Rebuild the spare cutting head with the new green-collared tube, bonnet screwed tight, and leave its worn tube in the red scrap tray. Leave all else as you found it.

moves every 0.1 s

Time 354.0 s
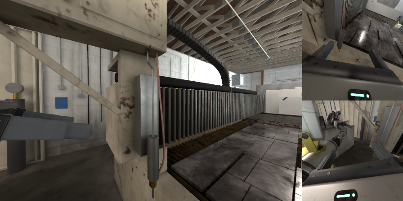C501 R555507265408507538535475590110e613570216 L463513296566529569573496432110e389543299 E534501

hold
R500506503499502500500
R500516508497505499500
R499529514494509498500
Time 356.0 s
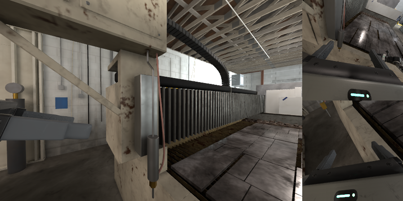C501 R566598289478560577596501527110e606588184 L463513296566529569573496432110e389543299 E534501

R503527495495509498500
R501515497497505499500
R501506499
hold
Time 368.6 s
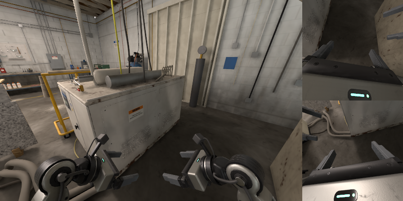C522 R518594316443562553568500573110e567612238 L474594316557563553568500427110e443613239 E500522

B500500536
B500500530
L501500500 B500500525
B500500519
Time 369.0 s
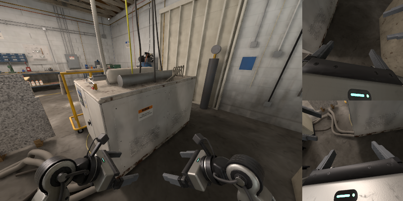C522 R518594316443562553568500573110e567612239 L475594316557563553568500427110e443613239 E500522

B500500514
R501500499 B500500508
hold
hold
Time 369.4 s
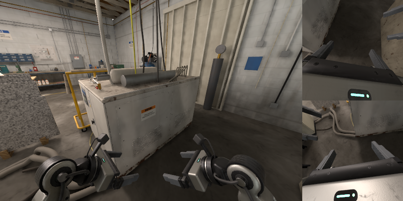C522 R519594316443562553568500573110e567612239 L475594316557563553568500427110e442613239 E500522

hold
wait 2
B503500499
B507500496
B512500493
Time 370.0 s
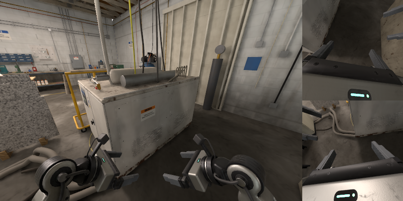C522 R519594316443562553568500573110e567612240 L475594316557563553568500427110e443613240 E500522

B517500491
B522500488
B526500486
B530499483
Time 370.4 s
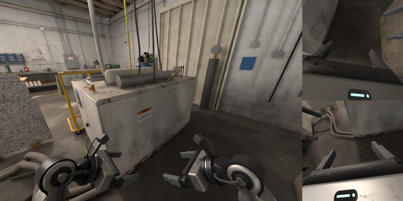C522 R519594316443562553568500573110e567612239 L475594316557563553568500427110e442613239 E500522

B534499481
B538499479
B542499477
B546499475
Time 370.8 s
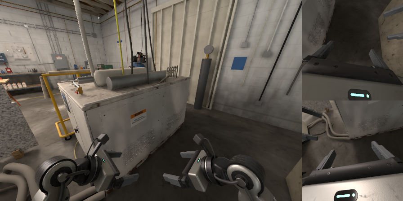C522 R519594316443562553568500573110e567612239 L475594316557563553568500427110e443613239 E500522

B550499473
B553499471
B556498468
R501500500 L501500500 B559498467
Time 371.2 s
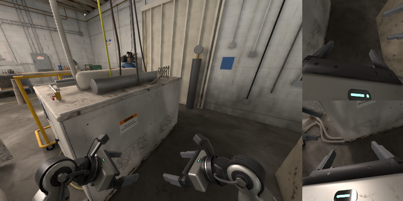C522 R519594316443562553568500573110e567612239 L475594316557563553568500427110e443613239 E500522

B562498465
B565498464
B568498463
B570498462
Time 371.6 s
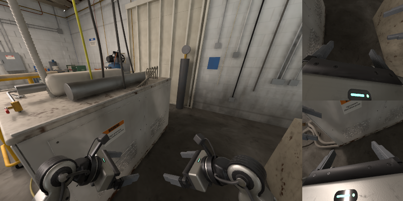C522 R519594316443562553568500573110e567612239 L475594316557563553568500427110e443613239 E500522

B571497461
B572497459
B574497459
B576497458
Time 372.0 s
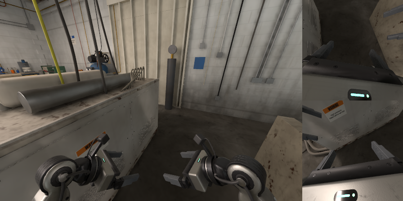C522 R519594316443562553568500573110e567612242 L475594316557563553568500427110e443613244 E500522

B576497458
B577497457
B577497457
B577497458
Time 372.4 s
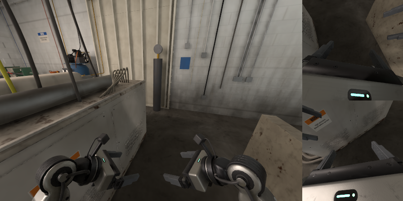C522 R519594316443562553568500573110e567612239 L475594316557563553568500427110e443613239 E500522

B576497458
B576497458
B575497458
B574497459
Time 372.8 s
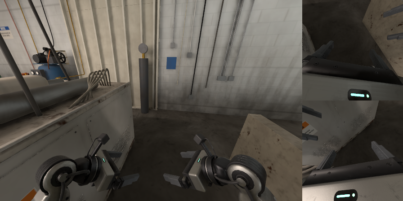C522 R519594316443562553568500573110e567612242 L475594316557563553568500427110e443613244 E500522

B573498460
B571498461
B569498462
B567497463
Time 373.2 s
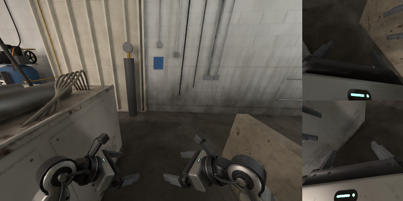C522 R519594316443563553568500573110e567612242 L475594316557563553568500427110e443613243 E500522

B565497464
B562498465
B559499467
B555499469
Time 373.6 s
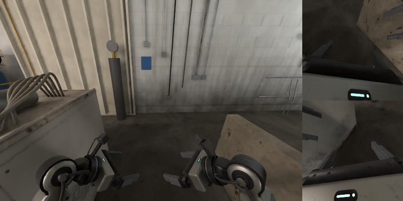C522 R519594316443562553568500573110e567612239 L475594316557563553568500427110e443613239 E500522

B552498471
B549498473
B546499475
B542500477
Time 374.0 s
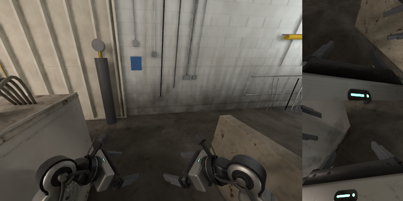C522 R519594316443562553568500573110e567612239 L475594316557563553568500427110e442613239 E500522

B537500479
B533499482
R499500500 B529499484
R499500500 L499500500 B525500486
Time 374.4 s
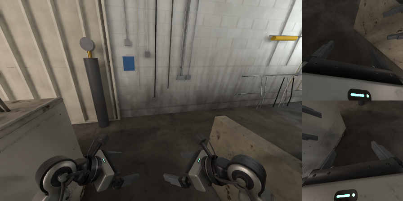C522 R519594316443562553568500573110e567612239 L475594316557563553568500427110e442613239 E500522

B520500489
B516500491
B511500494
B507500496
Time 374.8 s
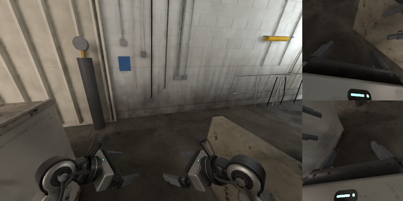C522 R519594316443562553568500573110e566612239 L475594316557563553568500427110e442613238 E500522

hold
B504500500
B508500501
B515500501
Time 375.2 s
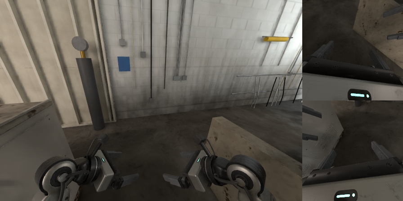C522 R519594316443562553568500573110e567612239 L475594316557563553568500427110e442613239 E500522

B520500502
B526500502
B531500502
B536500502
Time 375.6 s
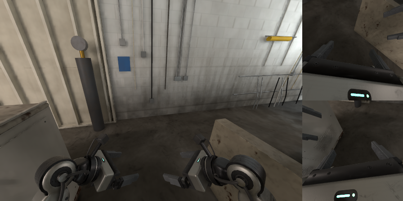C522 R519594316443562553568500573110e567612239 L475594316557563553568500427110e442613239 E500522

B541500503
B546500503
B550500504
B554500504
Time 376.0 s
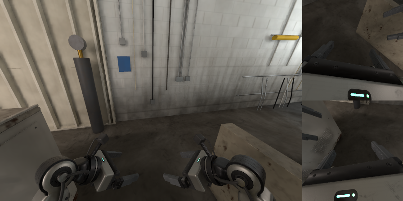C522 R519594316443562553568500573110e567612239 L475594316557563553568500427110e442613239 E500522

B558500504
B561501504
B564501505
R500500500 L500500500 B567500505
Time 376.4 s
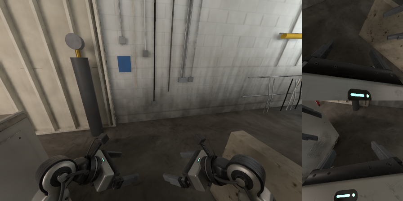C522 R519594316443562553568500573110e567612239 L475594316557563553568500427110e442613239 E500522

B570500505
B572500505
B574500505
B575500505
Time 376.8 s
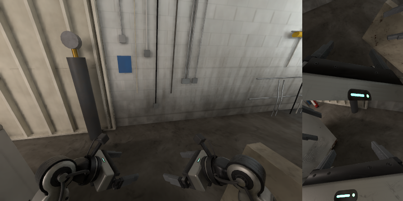C522 R519594316443562553568500573110e567612243 L475594316557563553568500427110e442613243 E500522

B575501505
B576501505
B576501506
B575500506
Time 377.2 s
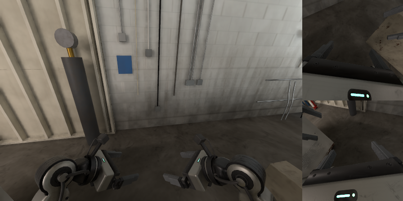C522 R519594316443562553568500573110e567612239 L475594316557563553568500427110e442613239 E500522

B574500505
B573500505
B572500505
B570500505
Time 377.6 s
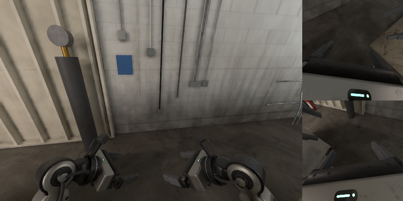C522 R519594316443562553568500573110e567612243 L475594316557563553568500427110e442613242 E500522

B567501505
B564501505
B561500504
B558500504
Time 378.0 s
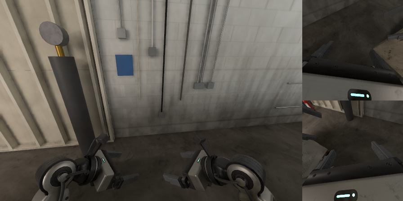C522 R519594316443563553568500573110e567612239 L475594316557563553568500427110e443613239 E500522

B554500504
B550500503
B545500503
B540500503
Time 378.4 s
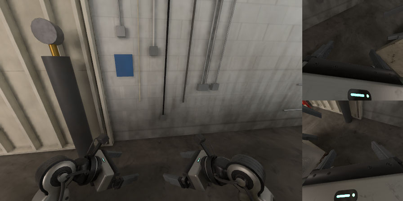C522 R519594316443562553568500573110e567612239 L475594316557563553568500427110e442613239 E500522

B535500503
B530500502
B525500502
B520500501
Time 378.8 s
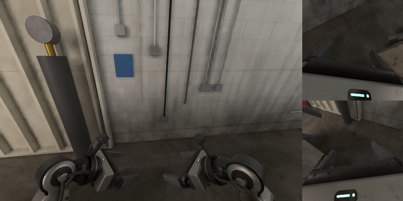C522 R519594316443562553568500573110e567612239 L475594316557563553568500427110e442613238 E500522

B515500501
B509500501
hold
B503500502
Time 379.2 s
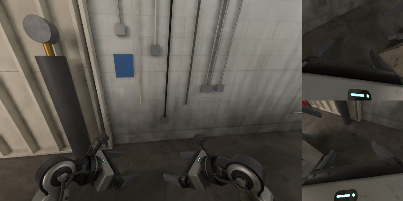C522 R519594316443563553568500573110e567612239 L475594316557563553568500427110e442613238 E500522

B507500506
B513500511
B518501516
B523501521
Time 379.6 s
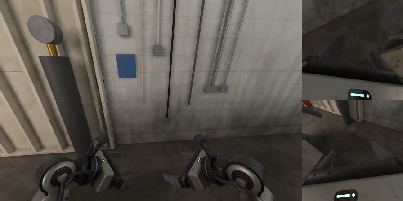C522 R519594316443562553568500573110e566612241 L475594316557563553568500427110e442613239 E500522

B528501525
B533500529
B538501533
B542501537
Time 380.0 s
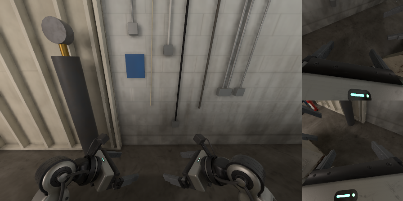C522 R519594316443562553568500573110e566612239 L475594316557563553568500427110e442613239 E500522

R499500501 B546502541
L499500500 B550502544
B554502548
B557503551
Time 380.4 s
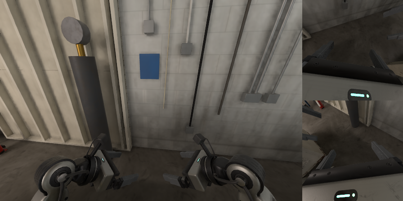C522 R519594316443562553568500573110e566612239 L474594316557563553568500427110e442613239 E500522

B561503554
R499500500 B564503556
B566503559
B568504561
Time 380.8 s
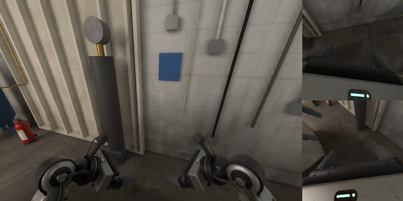C522 R518594316443562553568500573110e566612239 L474594316557563553568500427110e442613239 E500522

B571505563
B573505564
B574504566
B575504567
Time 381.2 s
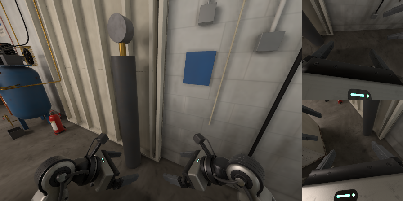C522 R518594316443562553568500573110e566612245 L474594316557563553568500427110e442613241 E500522

B576505568
B576505568
B576505568
B576504567
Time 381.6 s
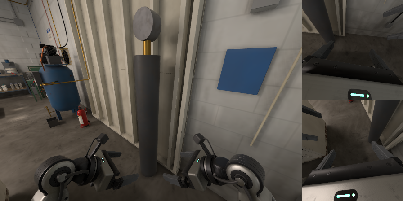C522 R518594316443562553568500573110e566612239 L474594316557563553568500427110e442613239 E500522

B576504566
B574505566
B573505565
B571504564
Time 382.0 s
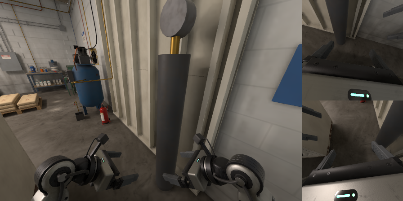C522 R518594316443562553568500573110e566612239 L474594316557563553568500427110e442613239 E500522

B569504562
B567504559
B564503557
B561503554
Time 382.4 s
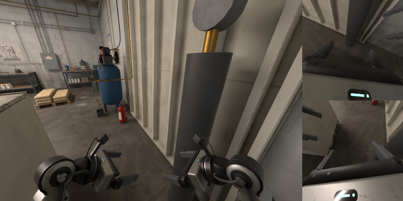C522 R518594316443563553568500573110e567612239 L474594316557563553568500427110e442613238 E500522

B558503552
B555502548
B551502545
B547502542
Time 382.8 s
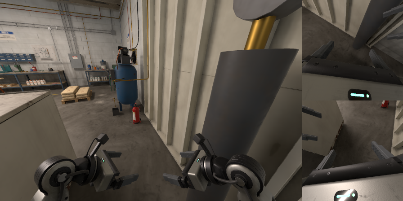C522 R518594316443563553568500573110e566612243 L474594316557563553568500427110e442613240 E500522

R500500499 B543502538
B538501534
B533501530
B529500526
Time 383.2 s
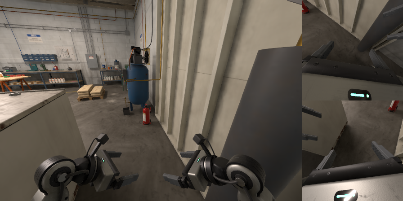C522 R518594316443562553568500573110e566612239 L474594316557563553568500427110e442613238 E500522

L500500500 B524500521
B519500517
R501500499 B514500513
B509500508
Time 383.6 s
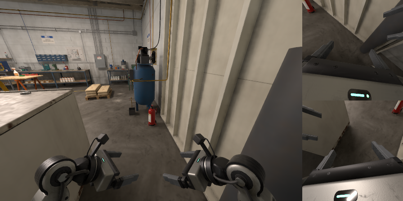C522 R519594316443563553568500573110e567612239 L475594316557563553568500427110e442613239 E500522

L501500500 B505500503
B506500502
R500499500 B515500506
B529500511
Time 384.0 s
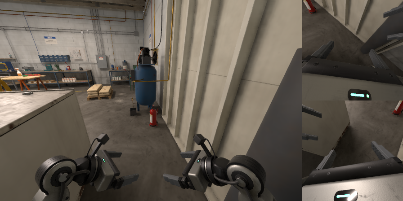C522 R519594316443562553568500573110e567612240 L475594316557563553568500427110e442613239 E500522

B541501515
B551501518
L500500500 B558501521
B563501523
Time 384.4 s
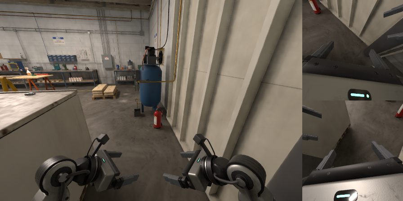C522 R519594316443562553568500573110e567612243 L475594316557563553568500427110e442613242 E500522

B566501524
L499500500 B565502523
B562502522
B556501521
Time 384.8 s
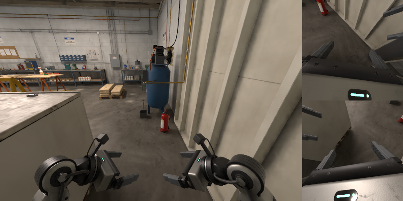C522 R519594316443563553568500573110e567612239 L475594316557563553568500427110e442613238 E500522

B549501518
B539500514
B528500510
B516500506
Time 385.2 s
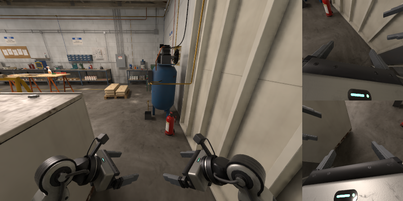C522 R519594315443563553568500573110e567612239 L475594315557563553568500427110e442613238 E500522

hold
hold
hold
hold
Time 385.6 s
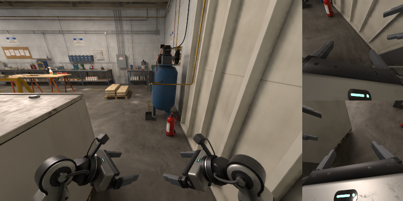C522 R519594316443562553568500573110e567612239 L475594316557563553568500427110e442613239 E500522

hold
hold
hold
B502500500
B506500500
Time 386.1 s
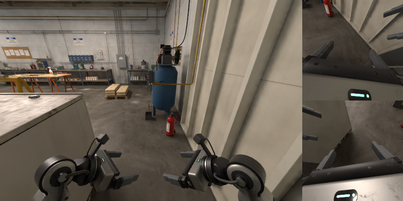C522 R519594316443562553568500573110e567612239 L475594316557563553568500427110e442613239 E500522

B511500501
B517500501
B522500502
B526500502
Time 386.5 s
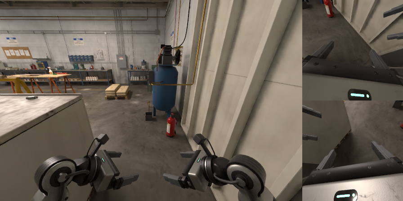C522 R519594316443562553568500573110e567612241 L475594316557563553568500427110e442613240 E500522

B530500502
B535500502
B540500503
B544500503
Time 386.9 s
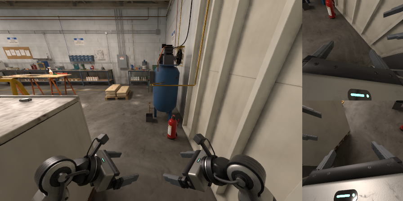C522 R519594316443562553568500573110e567612239 L475594316557563553568500427110e442613239 E500522

B547500503
B551500503
B555500504
B559501504
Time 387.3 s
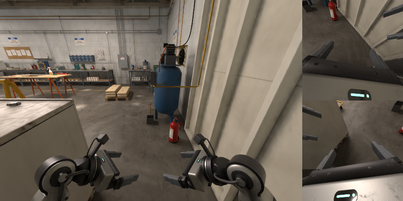C522 R519594316443562553568500573110e567612239 L475594316557563553568500427110e442613239 E500522

B562501504
B564500504
B567500505
B569500505
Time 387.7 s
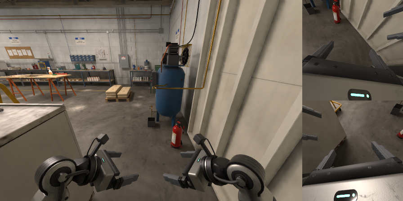C522 R519594316443562553568500573110e567612243 L475594316557563553568500427110e442613242 E500522

B571500505
B573500505
B574501505
B575501505
